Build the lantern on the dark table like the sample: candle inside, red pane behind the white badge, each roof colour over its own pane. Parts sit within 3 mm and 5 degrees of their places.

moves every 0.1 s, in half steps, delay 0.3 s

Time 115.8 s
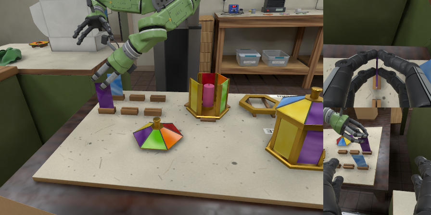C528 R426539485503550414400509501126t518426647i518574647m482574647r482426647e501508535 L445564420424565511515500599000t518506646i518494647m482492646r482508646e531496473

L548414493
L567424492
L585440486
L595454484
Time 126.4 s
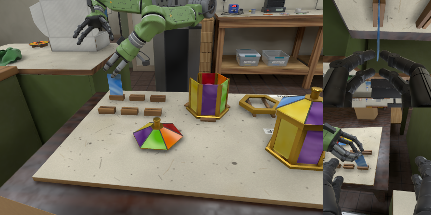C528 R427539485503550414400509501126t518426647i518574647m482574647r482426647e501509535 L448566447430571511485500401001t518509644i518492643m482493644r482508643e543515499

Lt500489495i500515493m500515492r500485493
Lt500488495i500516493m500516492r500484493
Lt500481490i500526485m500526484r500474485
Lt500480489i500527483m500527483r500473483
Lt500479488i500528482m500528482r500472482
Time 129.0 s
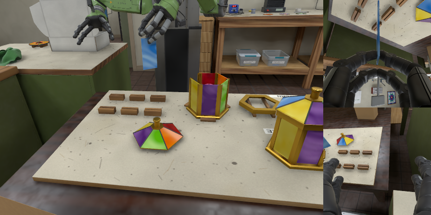C528 R427539485503550414400509501126t518426647i518574647m482574647r482426647e501509535 L488533436437571468546500411000t518507645i518494644m482496643r482505643e561516518

L585502478500468497500
L574502482501472498500
L562502482500478500500
L551502486498486499500
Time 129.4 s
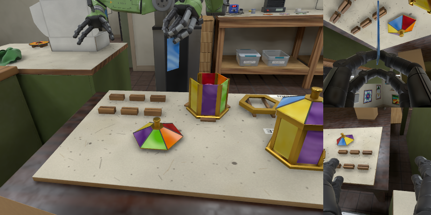C528 R427539485503550414400509501126t518426647i518574647m482574647r482426647e501509535 L509533430447571452567500426000t518507645i518494644m482496643r482505643e565516527

L543502490498490499500
L532506493
L522512495
L513510498
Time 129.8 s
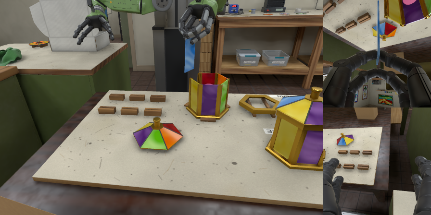C528 R427539485503550414400509501126t518426647i518574647m482574647r482426647e501509535 L521533426455571446577500436000t518507645i518494644m482496643r482505643e565515531

L503508500
hold
hold
hold
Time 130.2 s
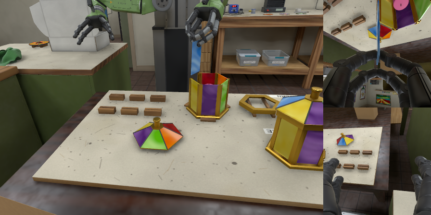C528 R427539485503550414400509501126t518426647i518574647m482574647r482426647e501509535 L526535425455571445578500437000t518507645i518494644m482496643r482505643e564515532

L500506500
L500512500
L499516502
L499516502
L500520500
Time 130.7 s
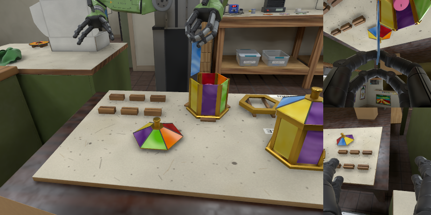C528 R427539485503550414400509501126t518426647i518574647m482574647r482426647e501509535 L525536425456571445578500437000t518507645i518494644m482496643r482505643e564515532

L502528501
L500544503500498500500
L499558502
L499570502500498500500
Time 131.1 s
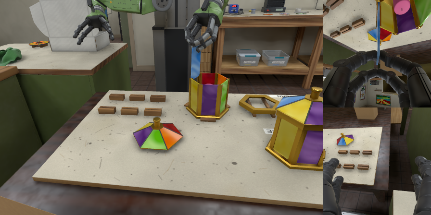C528 R427539485503550414400509501126t518426647i518574647m482574647r482426647e501509535 L525540425456571445578500437000t518507645i518494644m482496643r482505643e564516533

L500574503500498500500
L500566503
L499552502500498500500
L500536500
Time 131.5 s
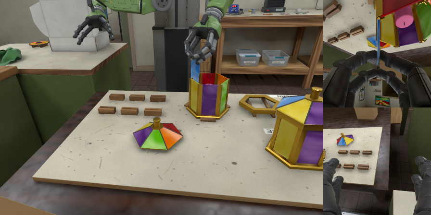C528 R427539485503550414400509501126t518426647i518574647m482574647r482426647e501509535 L525552425456571445579500438000t518507645i518494644m482496643r482505643e565517535

L502522501t500484492i500522488m500522488r500478488
L502508501t500494498i500508497m500508497r500492497
L500502503t500501500i500499500m500499500r500501500
Lt500501500i500499500
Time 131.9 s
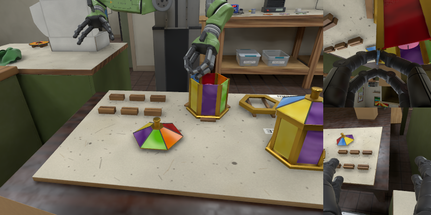C528 R427539485503550414400509501126t518426647i518574647m482574647r482426647e501509535 L525564425457571444579500439000t518507645i518494644m482496643r482505643e565518536

Lt500502499i500499499m500499499r500501499
Lt500502499i500498499m500499499r500502499
Lt500502500i500498500m500498500r500502500
hold
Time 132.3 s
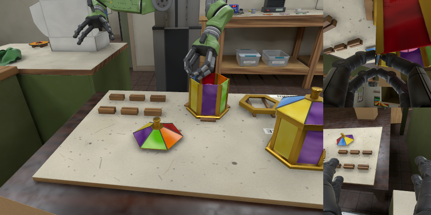C528 R427539485503550414400509501126t518426647i518574647m482574647r482426647e501509535 L525565425457571444579500439001t518509645i518492644m482493644r482507644e565518536

Lt500502501i500497501m500496501r500503501
Lt500503501i500496502m500495502r500505502
Lt500504501i500495502m500494502r500505502
Li500496502m500495502r500504502
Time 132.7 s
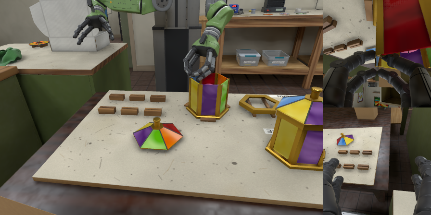C528 R427539485503550414400509501126t518426647i518574647m482574647r482426647e501509535 L525565425457571444579500439005t518511645i518491644m482492644r482509644e565518536

Li500497501r500503501
Lr500502501
L500496500
L500482500
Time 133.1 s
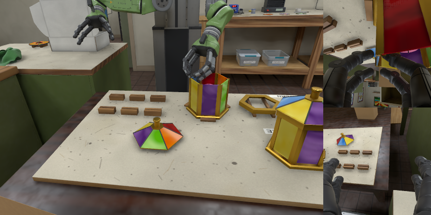C528 R427539485503550414400509501126t518426647i518574647m482574647r482426647e501509535 L525565425457571444579500439013t518515646i518486646m482486646r482514646e565518536

L502468501t500504500i500496500m500496500r500504500
L517458499501500498500t500509500i500491500m500491500r500509500
L536456494505500494500t500503500i500497500m500497500r500503500
L566470491512500489500t500505500i500494500m500494500r500506500
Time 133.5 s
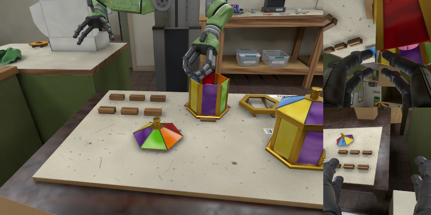C528 R427539485503550414400509501126t518426647i518574647m482574647r482426647e501509535 L525563425457571444579500439015t518516646i518485646m482485646r482516647e565518536

L591488486521500484500
L607500483525502480500t500509500i500491500m500491500r500509500
L611504484527502478500t500503500i500497500m500497500r500503500
L612508486527500478500t500506500i500494500m500493500r500506500
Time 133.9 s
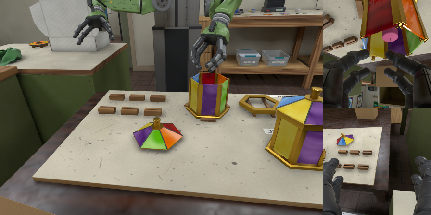C528 R427539485503550414400509501126t518426647i518574647m482574647r482426647e501509535 L536556424461576449579500439028t518522646i518478646m482478646r482522647e563517533

L612514486527500478500t500503500i500497500m500497500r500503500
L608526487527500478500t500508500i500492500m500492500r500508500
L603540488527500478500t500512500i500488500m500488500r500512500
L587562490527502478500t500516500i500484500m500484500r500516500
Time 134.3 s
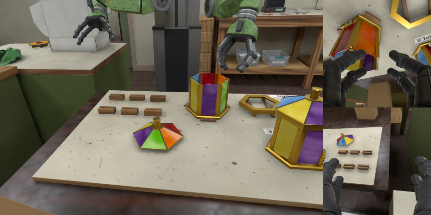C528 R427539485503550414400509501126t518426647i518574647m482574647r482426647e501509535 L559557421472589465579500438041t518529646i518472647m482472647r482528647e563516519

L566580493527502478500t500517500i500482500m500482500r500518500
L542586497521500481500t500517500i500481500m500481500r500519500
L520578498513500488500t500514500i500481500m500481500r500519500
L506556502507500492500t500517501i500481500m500481500r500519500
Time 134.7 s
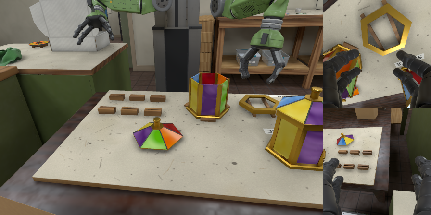C528 R427539485503550414400509501126t518426647i518574647m482574647r482426647e501509535 L580568419486598483578501437069t518543646i518458647m482458647r482542647e567515505

L500534506t500517500i500482499m500482499r500518499
L499516504t500510500
Lt500506500
Lt500504499i500499500m500499500r500501500
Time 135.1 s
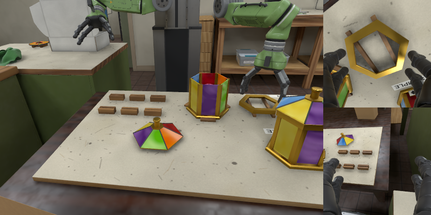C528 R427539485503550414400509501126t518426647i518574647m482574647r482426647e501509535 L585583419493599493578501437114t518564647i518435647m482435647r482566647e569515498

L499500502t500502500
hold
hold
L499508502
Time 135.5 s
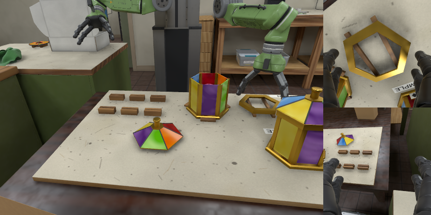C528 R427539485503550414400509501126t518426647i518574647m482574647r482426647e501509535 L585584419493599492578500437126t518574647i518426646m482426646r482574646e569515498

L496516502
L496520502
L500518500
L500516500
L500512503
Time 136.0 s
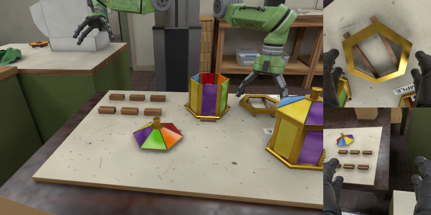C528 R427539485503550414400509501126t518426647i518574647m482574647r482426647e501509535 L584586419493599493578500437126t518574647i518426646m482426646r482574646e569515498

L499506502
L499500502
hold
Lt500497499i500504500m500504500r500497500
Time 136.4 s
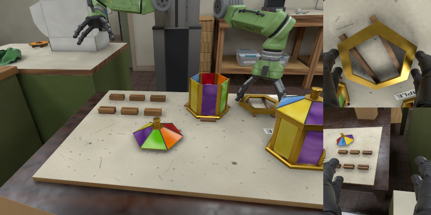C528 R427539485503550414400509501126t518426647i518574647m482574647r482426647e501509535 L584590419493599492578500437126t518574647i518426646m482426646r482574646e569515497

Lt500495499i500506500m500506500r500494500
Lt500495500
Lt500496500i500505500m500505500r500495500
Lt500496500i500501500m500503500r500499500
Lt500496501i500509502m500509502r500491502
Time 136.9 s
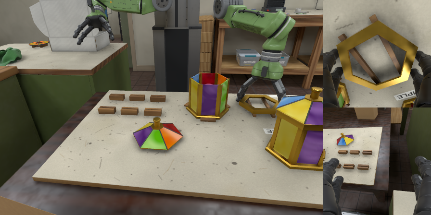C528 R427539485503550414400509501126t518426647i518574647m482574647r482426647e501509535 L584590419493599492578500437125t518571646i518430647m482430647r482571647e569515497

Lt500485504i500526504m500526504r500474504
Lt500473504i500543502m500543502r500457502
Lt500469504i500547501m500547501r500453501
Lr500453501
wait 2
L500484503
L500466503
L497442500
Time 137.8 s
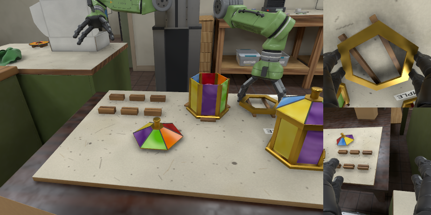C528 R427539485503550414400509501126t518426647i518574647m482574647r482426647e501509535 L584590418494599492578500437117t518567647i518434647m482434647r482567647e569515497

L490424502
L480410502
L467404501
L446412501
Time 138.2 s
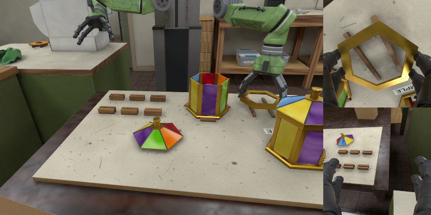C528 R427539485503550414400509501126t518426647i518574647m482574647r482426647e501509535 L584584419493599492578500437117t518567647i518434647m482434647r482567647e569515498

L426428500
L411450500
L399470501
L394486501
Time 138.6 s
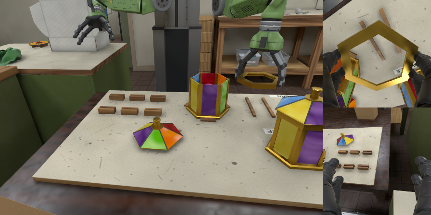C528 R427539485503550414400509501126t518426647i518574647m482574647r482426647e501509535 L577565419494599492578500437117t518567647i518434647m482434647r482567647e567512499

L395496502
L404498502
L418500501
L442504500
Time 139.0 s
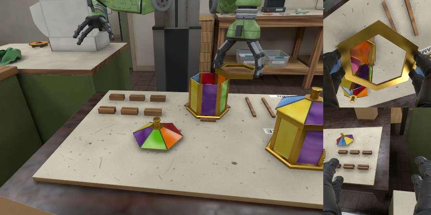C528 R427539485503550414400509501126t518426647i518574647m482574647r482426647e501509535 L557558418494600492578500437117t518567647i518434647m482434647r482567647e562510499

L463510503
L483508501
L496506502
hold
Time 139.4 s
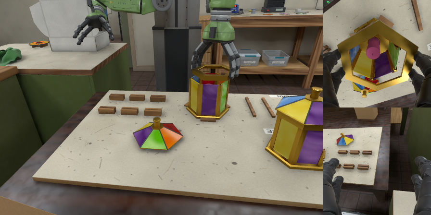C528 R427539485503550414400509501126t518426647i518574647m482574647r482426647e501509535 L540559418494600492578500437117t518567647i518434647m482434647r482567647e558510497

L500500503
hold
Le500518500
Le500518500
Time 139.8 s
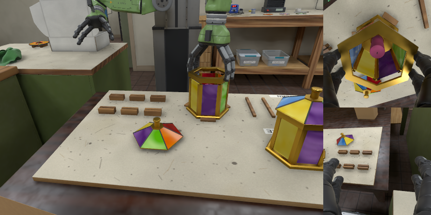C528 R427539485503550414400509501126t518426647i518574647m482574647r482426647e501509535 L537560418494599492578500437117t518567647i518434647m482434647r482567647e557510497

hold
hold
L500504503501500498500
L500510503
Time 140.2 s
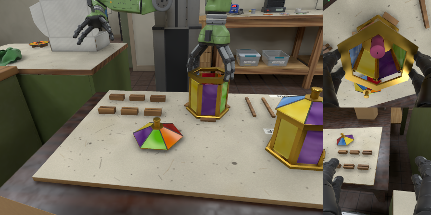C528 R427539485503550414400509501126t518426647i518574647m482574647r482426647e501509535 L537561418493599492578500437117t518567647i518434647m482434647r482567647e557512497

L500512503501500498500
L499512502
L499512502
L500512503
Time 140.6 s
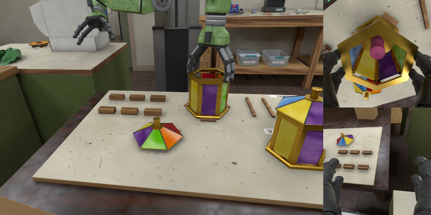C528 R427539485503550414400509501126t518426647i518574647m482574647r482426647e501509535 L537562418494600493578500437117t518567647i518434647m482434647r482567647e557512497

hold
Lt500471503r500452501
hold
hold
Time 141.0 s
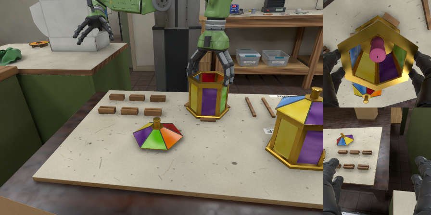C528 R427539485503550414400509501126t518426647i518574647m482574647r482426647e501509535 L537565418494600493578500437117t518567647i518434647m482434647r482567647e557512497

L500498500t500486502i500523503m500523503r500476503
Lt500501500i500500501m500500501r500500501
Li500499500m500499500r500501500
Lt500501500i500499500m500499500r500501500
Lt500501500i500499500m500499500r500501500
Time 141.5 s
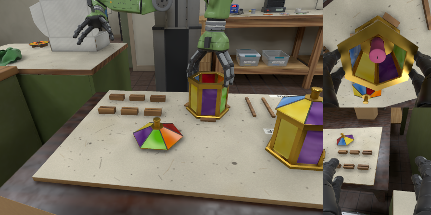C528 R427539485503550414400509501126t518426647i518574647m482574647r482426647e501509535 L537565418494600493578500437118t518567647i518434647m482434647r482567647e557512497

L500500503t500501500i500498500m500498500r500502500
Lt500504500i500495500m500495500r500505500
Lt500504500i500495500m500495500
Li500497500
hold
L500490503
L500476503
L491464495497500500500t500495500i500505500m500506500r500494500
L479460482495500503500
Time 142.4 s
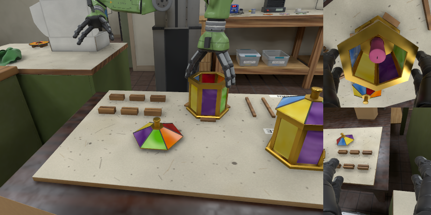C528 R427539485503550414400509501126t518426647i518574647m482574647r482426647e501509535 L537565418494600493578500437126t518574647i518426646m482426646r482574646e557512497

L459466465489500509500t500490500i500510500m500510500r500490500
L439482448481502516500t500490500i500512500m500512500r500488500
L427492438477502520500t500491500i500512500m500512500r500488500
L424494435475502520500t500493500i500511500m500511500r500489500
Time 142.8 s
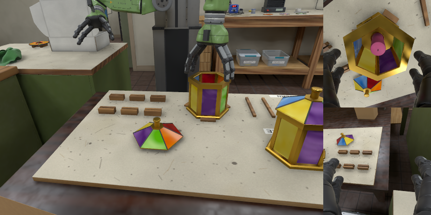C528 R427539485503550414400509501126t518426647i518574647m482574647r482426647e501509535 L535559416493599491578500437124t518570647i518430647m482431647r482569647e556511496

L424496432473502522500t500494500i500511500m500512500r500488500
L423498434472502523500t500494500i500512500m500512500r500488500
L423502434472502523500t500494500i500511500m500512500r500488500
L423508434472502523500t500492500i500512500m500512500r500488500
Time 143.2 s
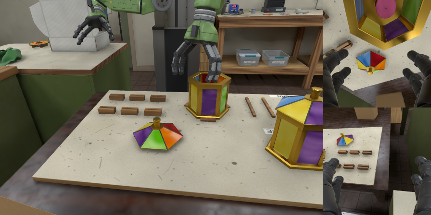C528 R427539485503550414400509501126t518426647i518574647m482574647r482426647e501509535 L520556403481596477577500437100t518559647i518444647m482444647r482556647e554510490

L427520438472502523500t500491500i500512500m500512500r500488500
L436536445472502523500t500491500i500512500m500512500r500488500
L451550458476500519500t500491500i500512500m500511500r500489500
L471558475481500513500t500491500i500505500m500505500r500495500
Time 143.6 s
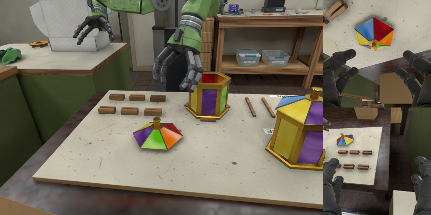C528 R427539485503550414400509501126t518426647i518574647m482574647r482426647e501509535 L503557388466585461576501435078t518551647i518457647m482458647r482542647e550509485

L488552490488500508500t500489500i500505500m500505500r500495500
L498538499t500488500
L502522501t500497499i500508499m500508499r500492499
Lt500489497i500519495m500518495r500482495
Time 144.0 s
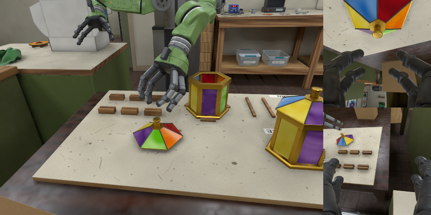C528 R427539485503550414400509501126t518426647i518574647m482574647r482426647e501509535 L492566378455573449575500434054t518540647i518470647m482470647r482530647e547509482

L500502503t500497499i500503499m500502499r500498499
Li500495501m500495501r500505501
Lt500502501
Lt500501501
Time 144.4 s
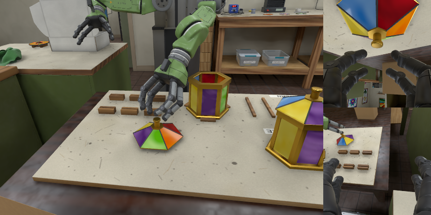C528 R427539485503550414400509501126t518426647i518574647m482574647r482426647e501509535 L492572377454571447575500434036t518530646i518478646m482478646r482522646e547509481

hold
L502508504
L502516504t500498500i500503500m500503500r500497500
L502522501t500495500i500505500m500505500r500495500
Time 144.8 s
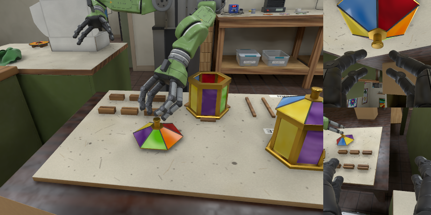C528 R427539485503550414400509501126t518426647i518574647m482574647r482426647e501509535 L491572377454571447576500434037t518527646i518474647m482474646r482526646e547509481

L502520501t500495500i500505500
L502518501t500499500i500501500m500501500r500499500
L500512503t500494498i500510497m500510497r500490497
Lt500498500i500501500m500501500r500499500
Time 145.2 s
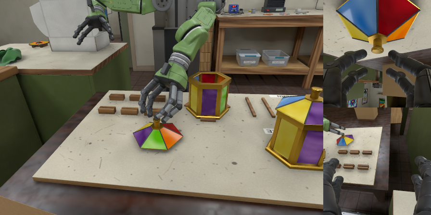C528 R427539485503550414400509501126t518426647i518574647m482574647r482426647e501509535 L492575378454571447575500434034t518525647i518476647m482476647r482524647e547509480

L500500503t500495499i500507498m500507498r500493498
Lt500501501i500499501m500499501r500501501
Lt500497501i500503501m500503501r500497501
Lt500497501
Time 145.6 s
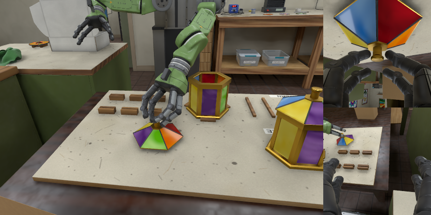C528 R427539485503550414400509501126t518426647i518574647m482574647r482426647e501509535 L492578378454571447575500434022t518520646i518482645m482483645r482517645e547509480

Lt500496501i500504501m500503501r500497501
Lt500495500i500505500m500504500r500496500
Lt500492497i500511496m500511496r500489496
Lt500484492i500522489m500522489r500478489
Lt500483491i500525487m500522488r500478488
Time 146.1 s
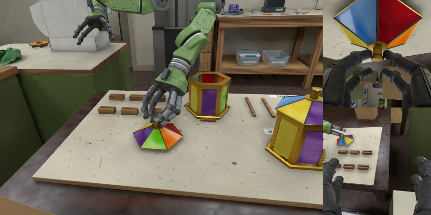C528 R427539485503550414400509501126t518426647i518574647m482574647r482426647e501509535 L492578378454571447576500434016t518516647i518484647m482485647r482515647e547509479

Lt500486493i500521489m500514493r500486493
Lt500486494i500522490m500513494r500487494
Lt500491497i500515494m500507498r500493498
Lt500493498i500511496m500504499r500496499
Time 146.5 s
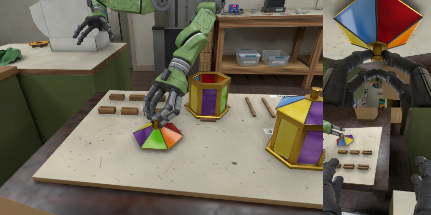C528 R427539485503550414400509501126t518426647i518574647m482574647r482426647e501509535 L492579378454571447575500434010t518513646i518487646m482495643r482505643e547509479

hold
Li500510496m500503499r500497499
Lt500493497m500502499r500498499
L502490501t500494498i500508497m500501500r500499500
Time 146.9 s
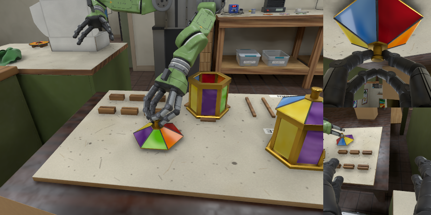C528 R427539485503550414400509501126t518426647i518574647m482574647r482426647e501509535 L492578378454571447576500434011t519514646i518487646m482494644r482506644e547509479

L502476501
L500454503499494502500t500495498m500501500r500499500
L503432505499486502500t500494498
L509414511500476500500m500502499r500498499
L517404517500466500500i500509497m500503499r500497499
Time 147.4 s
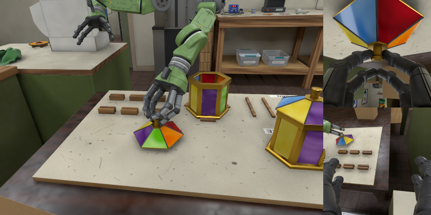C528 R427539485503550414400509501126t518426647i518574647m482574647r482426647e501509535 L492577378454571447576500434012t519514647i518486646m482493644r482507644e547509480

L531404529500458500500t500493497i500510496m500504498r500496498
L544412541500454500500t500492497i500511496
L558428549500452500500i500512496m500505498r500495498
L568446559500452500500t500492497i500513495m500505498r500495498
